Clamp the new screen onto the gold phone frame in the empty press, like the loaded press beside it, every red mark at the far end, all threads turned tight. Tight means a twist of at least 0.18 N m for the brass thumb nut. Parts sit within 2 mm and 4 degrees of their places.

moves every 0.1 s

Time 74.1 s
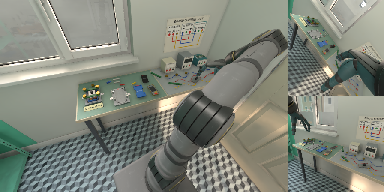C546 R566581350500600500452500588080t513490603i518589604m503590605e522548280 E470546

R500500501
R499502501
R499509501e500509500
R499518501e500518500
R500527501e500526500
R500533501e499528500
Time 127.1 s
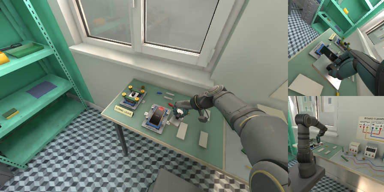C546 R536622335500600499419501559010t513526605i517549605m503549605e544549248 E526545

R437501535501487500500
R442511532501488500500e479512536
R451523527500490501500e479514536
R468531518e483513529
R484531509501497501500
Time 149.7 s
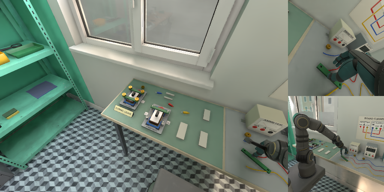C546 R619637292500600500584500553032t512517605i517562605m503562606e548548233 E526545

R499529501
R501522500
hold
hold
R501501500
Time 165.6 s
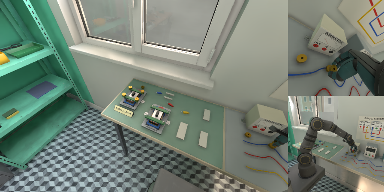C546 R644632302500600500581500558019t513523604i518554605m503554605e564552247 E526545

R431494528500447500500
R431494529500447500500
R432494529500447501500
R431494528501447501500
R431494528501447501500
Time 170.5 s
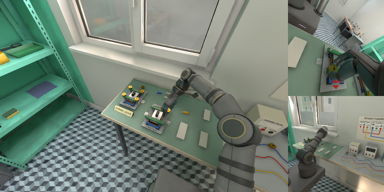C546 R530633349500600500414500449019t513523604i518554605m503554605e564579288 E526545

R500502500500508500500i499491497
R500501500500517500500
R500500500500531500500
R500500501500544500500
R500500501500557500500t501512497i499493498m500497499
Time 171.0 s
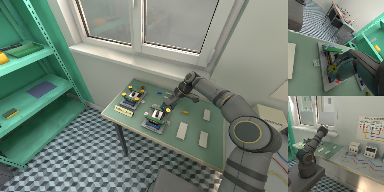C546 R530633349501600500401501484019t514522604i518554605m504554605e567574283 E526545

R499500501500567500500t500511497i499494498
R500500501500573501500t500509498m500498500
R500501501501575501500t500511497
R501501501501572500500t500513496i500494498m500497499
R501502501500568499500t501515496i500493498
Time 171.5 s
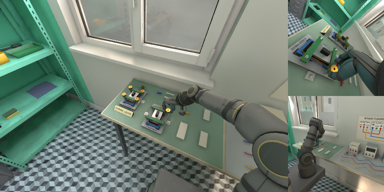C546 R529633350501600499434501575019t512522604i518554605m503554605e560555263 E526545

R501501501500561500500
R501500501501553500500t502513497i499492498
R501500501501546501500m501496499
R501500501501543500500
R501501502500546500500e475500500
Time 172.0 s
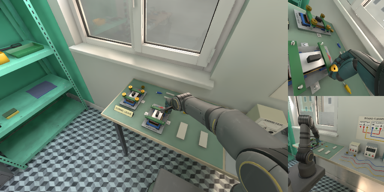C546 R529633350499600499501501600019t513523604i518554605m504555605e544550255 E526545

R501501502500550499500
R501501502500555499500
R502501502501562498500
R502500502500569498500
R502501501500574497500
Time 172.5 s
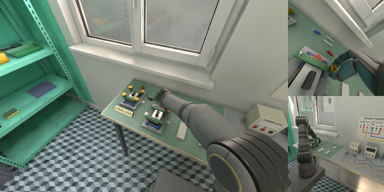C546 R530633350498600500576502565019t512523604i518554605m504554605e535553261 E526545

R502501501499576498500
R502501500499577498500
R502501500499577499500
R501501499499576499500
R501501499498568499500
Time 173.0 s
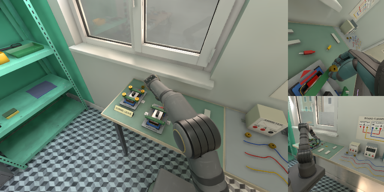C546 R530633350499600501593501463019t512522604i517554605m504554605e526567281 E526545

R500501499498546499500
R500501499498524499500
hold
hold
hold
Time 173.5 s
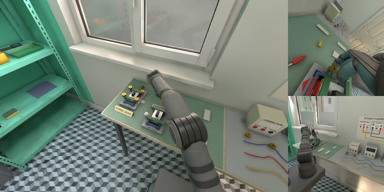C546 R530633350500600500577500436019t512523604i518554605m504555605e525577288 E526545

R499501499500497500500t503512497i500493498m500495498
R499501499500492500500t501505499i500497499m500498499
R499500499500481500500t499500500i499500500m500501500
R499500499500468500500t499499500i499501500
R499500499500453500500t499498500i500501500m500502500
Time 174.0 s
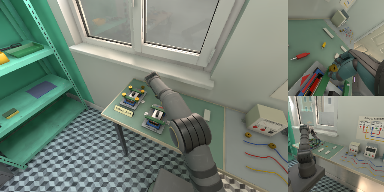C546 R530633350500600500590500456022t513521605i517556606m504556606e525573285 E526545

R500500500500440500500t499497500i500502500m500502500
R500499500500433500500t499496500i500503500m500504500
R500499500500429500500t500497500i500504500m500504500
R500499499500429500500
R500500499500429500500
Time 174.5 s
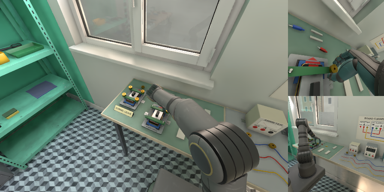C546 R530633350500600500588500548030t512518605i517561606m504561606e530557268 E526545

R500500499500429500500
R500500499500431500500
R501499499501439500500
R501499500501448500500
R501499500501455501500
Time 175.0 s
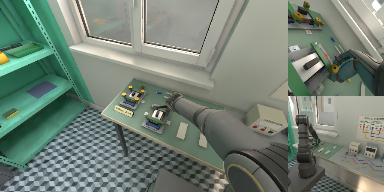C546 R529634349500600499518501598031t512518605i517561606m504561606e539550255 E526545

R502499501501458500500i500499500
R502499501501459500500
R502499501501460500500
R501499501500458500500
R501499501500449501500
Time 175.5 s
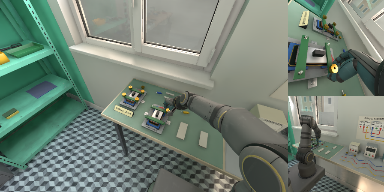C546 R530633349501600499461501592030t512518605i517560606m504561606e546551256 E526545

R501499501500439501500
R501498501501432502500e541524538
R501498501501429502500
R502499500501428501500
R503500500500429500500
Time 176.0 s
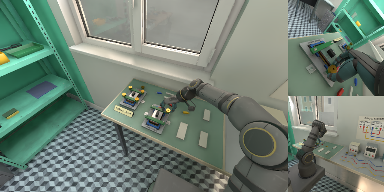C546 R529633350500600500402500520030t512518605i517560606m504561606e561560271 E526545

R502501500500429500500
R502501500499433500500
R502501499499452500500
R502500499499474500500
hold
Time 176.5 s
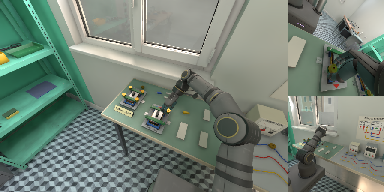C546 R530633350500600500413500450030t512518605i517560606m504561606e561577288 E526545

hold
hold
hold
Rt500505500i500494500m500494500
R500499499501501500500
R500499499501502500500t500505500i500493500m500494500
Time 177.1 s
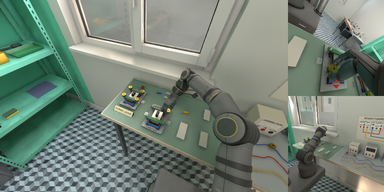C546 R530633350500600500414500450023t512521605i517556606m504556606e560578289 E526545

R500499500500504500500t500505500i500498500m500494500
R501499500500510500500t501500500m500494500
R501500500500518500500t500502499i500496499m500499499
R501500500500531500500t501509498i500491498m500498499
R501500500500544500500t501515496i500488496m500497497
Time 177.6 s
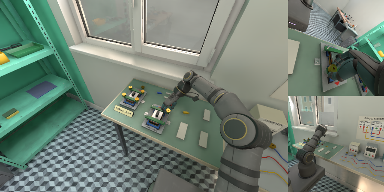C546 R530633350500600500404500472020t512522605i518555606m504553606e562573285 E526545

R500499500500557500500t502519494i499486495m500494497
R500499499500567500500t502517495i499488496m500495498
R500499500500573500500
R501500500500574500500t503519494i499488496
R501500500501570500500t504519494
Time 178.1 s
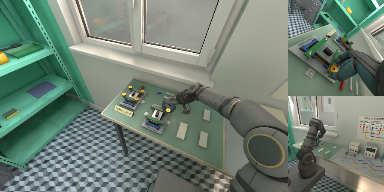C546 R529634350501600499422501562018t511522604i518553605m503553605e558557266 E526545

R501500499501564500500
R501500499501558500500t505518495
R500500499501552500500
R500500500501547500500
R499500500500544500500t504516495i498485495e472498493
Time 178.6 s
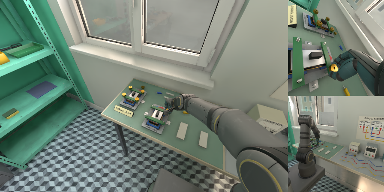C546 R530634350500600500490500599018t512524604i518555606m503554605e544550255 E526545

R499500500500545500500
R499500500500548500500e471503503
R500500500500552499500
R500499501500559498500
R500500501500567498500
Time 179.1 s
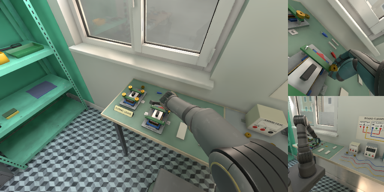C546 R530633350498600499559502581018t512523604i517555606m503554605e533551257 E526545

R500500501500572497500
R500500500500575498500
R500500500499575498500
R499500500499576499500
R499500500499575499500
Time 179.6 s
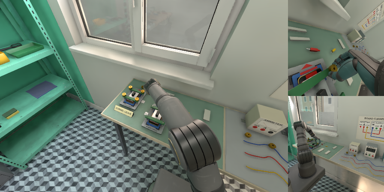C546 R530633350499600501599501487018t512523604i517554606m503553605e521564274 E526545

R499500500499571499500
R499500499499551499500
hold
R499500500499510500500
R499500500
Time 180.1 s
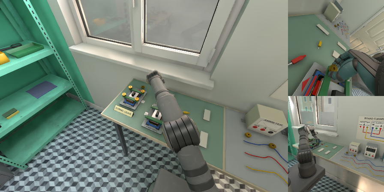C546 R530634350500600501577500436018t513523604i517554606m503553605e520577287 E526545

hold
hold
R499499500499496500500t501509498i500493498m500497499
R499499500499491500500t499500500i500499500m500500501
R499499500500480500500t500499500i500501500m500501500
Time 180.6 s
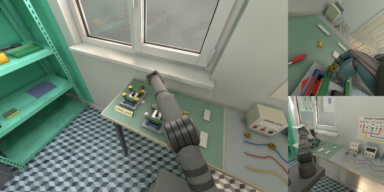C546 R530633350500600500580500440020t513522604i517556606m503554606e520577287 E526545

R500499500500468500500t500498500i500501500m500502500
R500499500500452500500t500498500i500501500m500502500
R500499501500441500500t500497500i500502500m500503500
R500499500500433499500t500496500i500505499m500506499
R500499500500430499500t500498500
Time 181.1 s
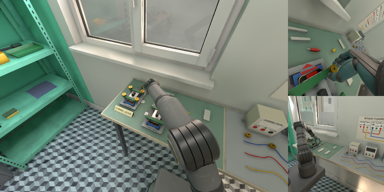C546 R530633350500600500600500509029t512518604i517560606m503559605e520564274 E526545

R500500499500429499500i500503499
R500500499500429500500i501500500m501501500
R500500499500429500500
R500500499500430501500
R500500499500437501500
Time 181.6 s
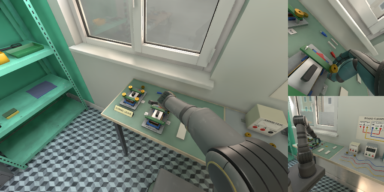C546 R529634350500600499545501589031t512518604i518561605m504561605e533552258 E526545

R501499500501446501500
R502499500501454500500e524497496
R502499501501457500500
R503499501501458500500
R501499501501458501500
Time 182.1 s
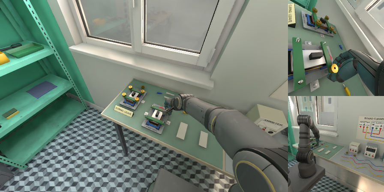C546 R530634349501600499481501598030t512518604i518561605m504561605e542550255 E526545

R501499501500454501500
R500498502500445501500e532511523
R500498501500437501500
R501498501501431502500
R502499500501429502500
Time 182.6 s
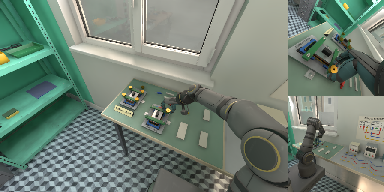C546 R529633350501600500415501553030t512518604i518561605m504561605e554555264 E526545

R502500500500428501500
R502500500500428500500
R502501500500429500500
R503501500500438500500
R502501499499459500500
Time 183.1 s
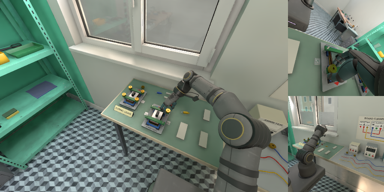C546 R530633350500600501409500459030t512518604i518561605m504561605e561573285 E526545

hold
R501499499
hold
hold
R501499500t500502500i500498500m500499500
R501499500501501500500t500505500i500495500m500496500
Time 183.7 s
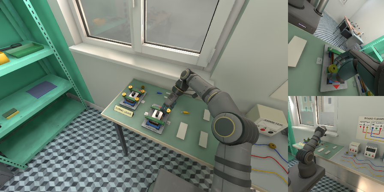C546 R530633350500600500414500449030t512518604i518561605m504561605e559577289 E526545

R501499500501502500500
R501499500500504500500t500504500i500495500m500496500
R501499499500510500500t500499500i500495500m500496500
R501499499500518500500i499500500m500496500
R500499499500531500500m500496500
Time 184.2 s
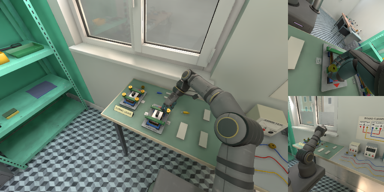C546 R530633350500600500409500458022t512520605i518556606m504555605e560574286 E526545

R501499500500544500500m500495500
R500499500500557501500t501507499i500493499m500499500
R501500500500567501500t501514497i500489497m500498498
R501500499500573500500t502519495i500486496m500496497
R501500499500574500500i499489496
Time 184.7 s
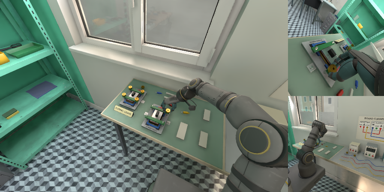C546 R529633350500600500406500535019t510522604i518554605m504553604e559559270 E526545

R501500499500570500500t505518495i499488497m500495499
R501500499501565500500i499488496m500496499
R501500499501559500500
R500500499501552500500
R499500499501547501500e471495487
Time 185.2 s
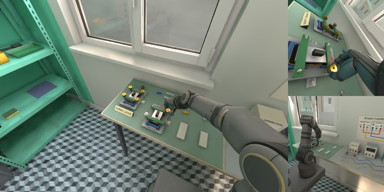C546 R530633350501600499471501596018t511523604i518555606m504553605e546551256 E526545

R498500499500544501500
R498500499500545501500e471501497
R499500500500548500500
R499500500501552499500
R499500501501560498500
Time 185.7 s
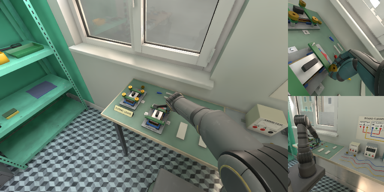C546 R530633350498600499535502593018t511523604i518555606m504554605e535551255 E526545

R499500501500568498500t506516495i499485495m500494498
R499500501500573498500
R499500501500575499500
R499500501500576499500
R499500501500576499500t506518495i499487496m500497499
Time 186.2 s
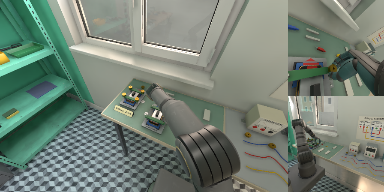C546 R530633350499600501598501520018t511522604i518554605m503552604e521560269 E526545

R499500501499576499500
R499500500499571500500
R499500500499551500500
R499500500499528500500
Rt504516495i499486495m501495498
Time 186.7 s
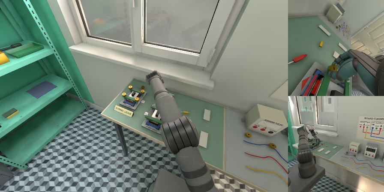C546 R530633350500600501579500438018t513523604i518555606m503554605e519577286 E526545

R500500500
hold
hold
R500500500500496500500t501508498i500493498m500497499
R500500500500492500500t500501500i500501500m499500500
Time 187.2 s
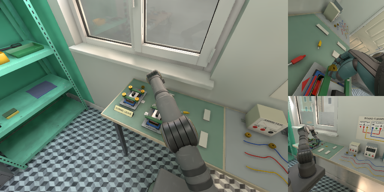C546 R530633350500600500577500436018t514523604i517555606m503553605e519578287 E526545

R500500500500481500500t500499500m500501500
R500500501500468500500t500499500i500501500m500502500
R500500500500453500500t500498500i500501500m501503500
R500499500500440500500t500497500i500502500m500503500
R500499499500433499500t500495500i500505500m500505500
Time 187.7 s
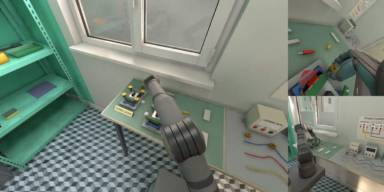C546 R530633350500600501598500479024t514520605i518558606m503557605e518568277 E526545

R500499499500429499500t499497500m500504500
R500500499500429499500i500502499
R500500500500429500500
R499500499500429500500
R500500499500431501500
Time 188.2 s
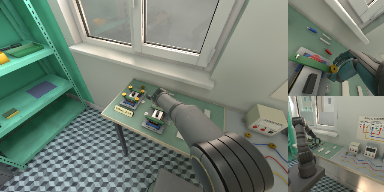C546 R530633350500600500569500572031t513517605i518561605m503561605e529553260 E526545

R500500499500438501500
R501499500501447500500
R502499501501455500500e524497496
R502499501501458500500
R503499501501458500500e527501506
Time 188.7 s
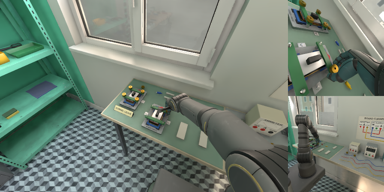C546 R529634349501600499499501600031t513517605i518561605m503561605e540550255 E526545

R502499501500457501500
R502498501500453501500
R500498501500445501500
R500498501501436502500
R500498501501431502500
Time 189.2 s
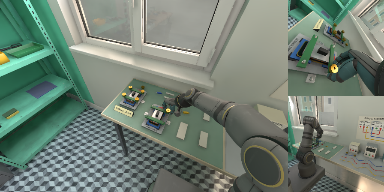C546 R530634349501600499435502576031t513517605i518561605m503561605e552553261 E526545

R501498501500428502500
R502499500500428501500
R502500500500428500500
R502501500500429500500
R503501500500438500500
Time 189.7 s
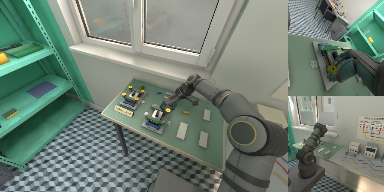C546 R529633350500600501401500483031t513517605i518561605m503561605e561569281 E526545

R502501499499459500500
R502500499
hold
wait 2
Rt500503500i500499500m500498500
R500500500501501500500t500506500i500496500m500495500
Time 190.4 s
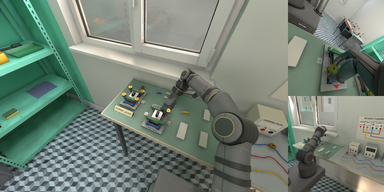C546 R530633350500600500414500449030t513518605i518561605m503561605e559577289 E526545

R500500500501502500500
R500499499500504500500t500505500i500496500m500495500
R501499499500510500500t500500499i500496500m500495500
R501499499500518500500i500496500m500495500
R500499500500531500500t500502500i500501500m500499500
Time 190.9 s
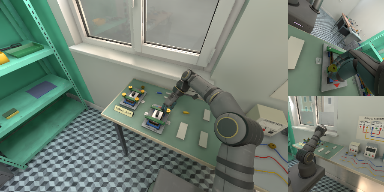C546 R530634350500600500409500458022t512521604i518556605m503554606e560574286 E526545

R501499500500544500500t501510498i500497499m500499499
R500499500500557500500t502516496i500493498m500497498
R500500499500567501500t502514496
R500500499500573501500t503514496i499492498m501496498
R500500499500574501500t504516496i499492498
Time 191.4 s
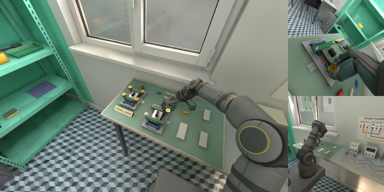C546 R529634350500600500406500535018t511523604i518555605m503553605e559560270 E526545

R500500499500570500500t505518495i499491497m501496498
R500500498500565500500m500496499
R499500499501558500500
R499500499501552500500
R498500500501547500500
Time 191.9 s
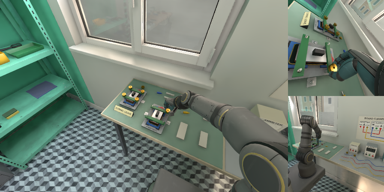C546 R530634350501600499470501596018t511524604i518556605m503553605e546551257 E526545

R498500500501544501500e472498492
R498500500500545500500
R498499501500548500500e470503502
R498499501500553499500t506515495i499489497
R499499502501560498500
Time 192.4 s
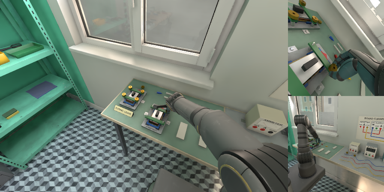C546 R530634349498600499536502593018t511525604i518556605m503554605e535551256 E526545

R499499502501567498500
R499499502501573498500
R499499502500575498500
R499500501500576499500
R499500501500575499500
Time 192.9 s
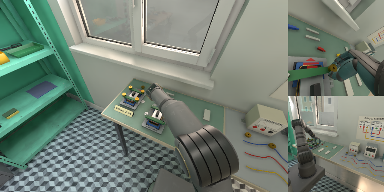C546 R530633350499600500598501520018t512523604i517555605m503553605e521560269 E526545

R500500501500575499500
R500500501499571500500
R500500501499551500500
R500500501499528500500
hold
